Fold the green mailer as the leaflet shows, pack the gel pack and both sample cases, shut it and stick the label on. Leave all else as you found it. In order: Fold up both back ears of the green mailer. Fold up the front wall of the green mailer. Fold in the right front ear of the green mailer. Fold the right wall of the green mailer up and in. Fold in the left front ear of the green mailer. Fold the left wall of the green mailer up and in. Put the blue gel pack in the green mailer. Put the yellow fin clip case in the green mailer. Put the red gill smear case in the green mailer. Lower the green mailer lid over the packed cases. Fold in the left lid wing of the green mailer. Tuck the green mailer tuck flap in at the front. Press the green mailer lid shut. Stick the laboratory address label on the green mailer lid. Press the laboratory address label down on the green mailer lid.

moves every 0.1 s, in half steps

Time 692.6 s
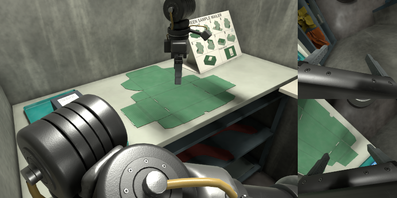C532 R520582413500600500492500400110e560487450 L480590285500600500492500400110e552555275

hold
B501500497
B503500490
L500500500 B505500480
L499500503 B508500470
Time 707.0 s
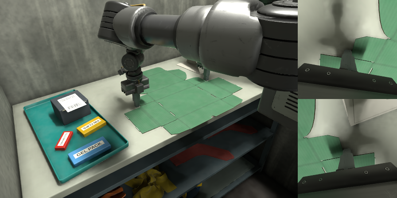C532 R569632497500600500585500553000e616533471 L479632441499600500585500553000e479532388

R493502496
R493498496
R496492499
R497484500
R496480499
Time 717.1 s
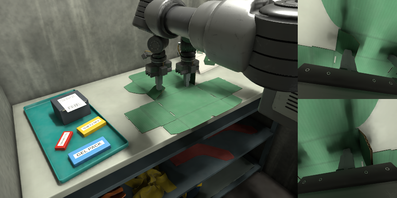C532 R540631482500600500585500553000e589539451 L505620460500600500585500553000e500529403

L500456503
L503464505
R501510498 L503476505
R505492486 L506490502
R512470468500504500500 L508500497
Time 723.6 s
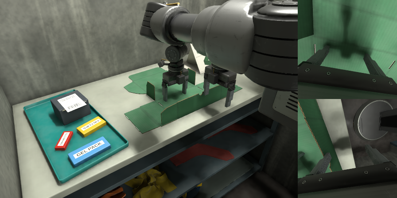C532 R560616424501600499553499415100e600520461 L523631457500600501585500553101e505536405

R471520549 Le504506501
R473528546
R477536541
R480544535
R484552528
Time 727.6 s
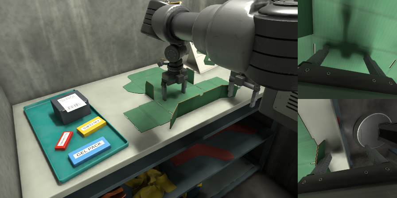C532 R592626435501600498554497416096e627526476 L522631458499600501585500553100e505535406

R541520520
hold
R496502505501500498500
hold
hold
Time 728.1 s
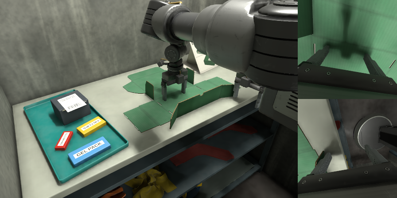C532 R597628437501600499554498416096e632528477 L522631458499600501585500553100e506535406

hold
hold
hold
R496504507
R496506510
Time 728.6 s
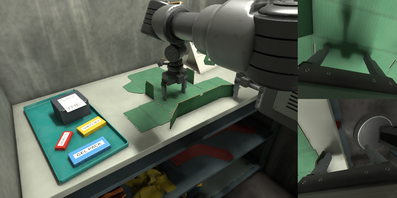C532 R597628438501600499554498416096e632528477 L522631458499600501585500553100e505535406

hold
hold
hold
R492502525
R487502545500502500500
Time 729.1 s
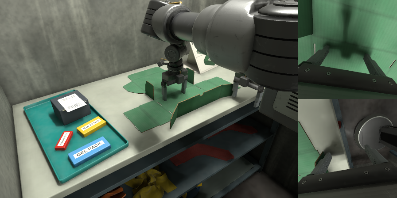C532 R597629441501600499554498416096e633528477 L522631458499600501585500553100e505535406

R482502554
R478502550
R468502543e497490500
R460504540e483492496
R454504532
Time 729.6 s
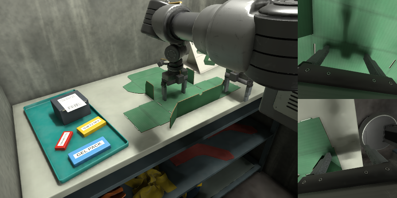C532 R590629451501600499554498416096e634526478 L522631458499600501585500553100e505535406

R453504523
R450504515
R447502509
R445502502
R444502497
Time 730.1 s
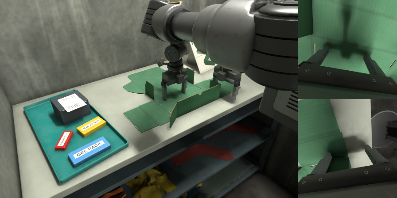C532 R577629453501600499553498415096e625527475 L522631458499600501585500553100e505535406

R447504491
R451504484
R459504475
R469502465e465496483
R480502459
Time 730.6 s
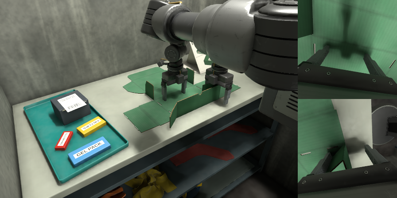C532 R568629446501600499553499415096e614528470 L522631458499600501585500553100e505535406

R488502455
R497504455
R503504457
R504504474
hold
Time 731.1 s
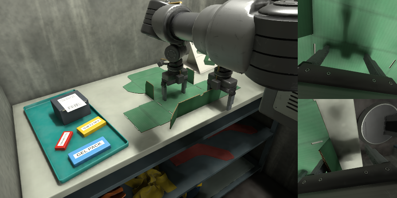C532 R568629436501600499553499415097e609529468 L522631458499600501585500553100e505535406

R497502503
hold
hold
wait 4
R493504529500500500504 L498532499500500500460
R491502553 L498532499500500500460
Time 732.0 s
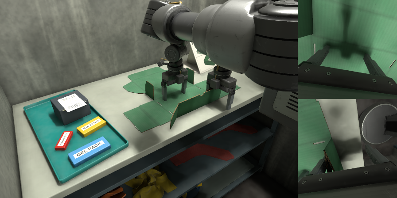C532 R567629439501600499553499415101e610529468 L522631458499600502585500553100e505535406

R499494568 L498532499498500499460
R510482565
R515458553 L498534499500500500460
R511438533e531444513 L504532501500500500460
R505426518e523434507 L503534500500500500462
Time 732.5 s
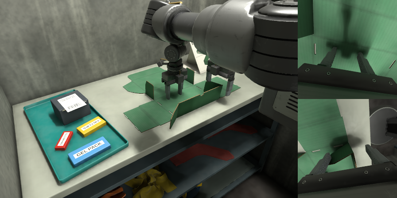C532 R570618450500600499553499415101e618521472 L523631458499600501584500554053e506535406

R499426510500496500500 L500528500
R486440509504484498500 L492500501
R471462512508468497500 L482466508
R457484516514450496500 L462434520
R452498516520438496500 L448420526500500500500
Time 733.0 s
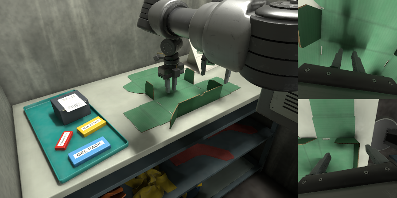C532 R564607454501600507574504433101e615510469 L517623461500600501584500554026e504531405

R449504516522430496500 L439424527
R445508518522428496500e441486462 L435434526
R445510521522428496500e446490464 L430456513
R442508521521430497500e458490469 L426478499
R442508518521428497500 L425494485
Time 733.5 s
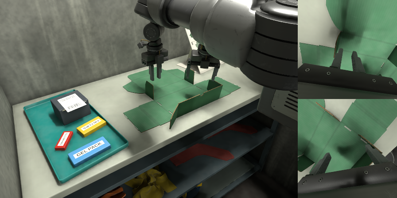C532 R549609459494597525599508492101e601507460 L499610464500600500584500554026e503522405

R444512515522428496500 L434502482
R453532512522430496500e481532491 L458502487
R465556509520436496500e487558502 L486502495
R482580508515446498500e501580514
R496590505513458501500e510590519
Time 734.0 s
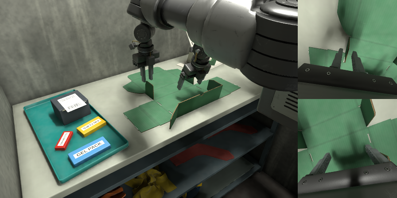C532 R540622461481592534588501547101e595516457 L492610462500600501584500554026e498522402

R503578500507476501500e517584517
R503550497e509554511
R500532497500498500500e503532503
R501528498
R501528498
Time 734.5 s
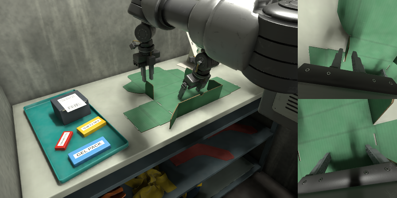C532 R540630461477591536584500554100e597529460 L493610461499600501584500554026e498522403

L497504503498500499500
L496506505
hold
hold
hold
hold
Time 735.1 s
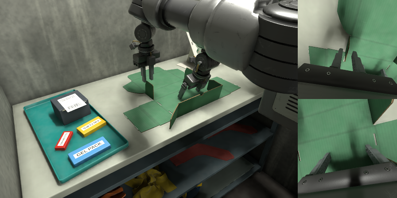C532 R540630461477590536584500554100e597529460 L493610461500600500584500554026e499523403

L496506507
L496506510
hold
hold
hold
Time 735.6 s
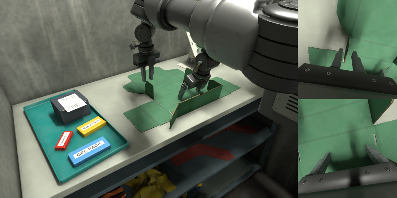C532 R540630461477590536584500554100e597529460 L492610462500600500584500554026e500523403

L497516503500500500496
L496530505
L497536503
L496534505500500500496
L496534505500500500496
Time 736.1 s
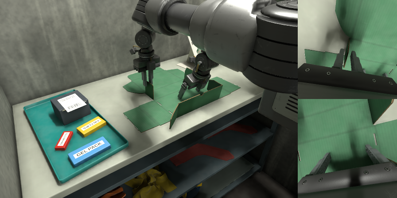C532 R540630461477590536584500554100e597529460 L492617462500600500584500554018e501527404

L497534503498500499496
L497522503500500500496
L497510503500500500496
L496504505500500500496
L496504505500500500497
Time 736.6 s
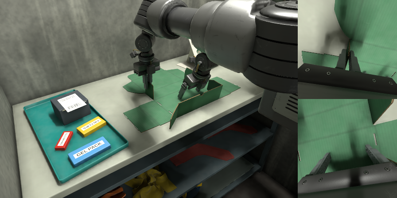C532 R540630461477590536584500554100e597529460 L492620462500600500584500554008e502530404

L499504504500500500497
hold
L501498498498500499497
L502494491
L510488482503500503500
